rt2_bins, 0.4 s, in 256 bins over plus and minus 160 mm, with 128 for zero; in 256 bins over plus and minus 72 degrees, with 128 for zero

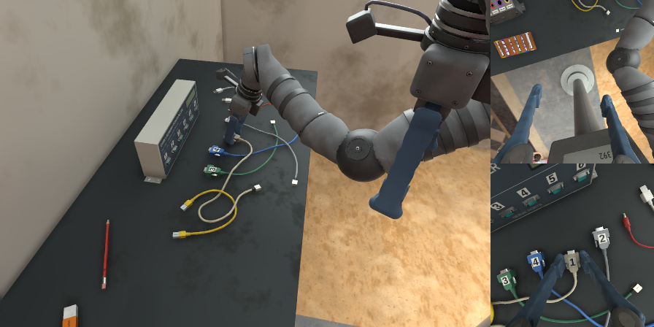R 647 -460 20, 30 -9 -95, -30 -95 -1, 30. L 340 -20 350, 0 0 -100, -47 -88 0, 124. Camera 485 296 635, 12 -72 -69, -99 -16 0

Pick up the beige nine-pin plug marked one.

0 127 131 152 130 126 147 254 147 111 110 116 129 134 82
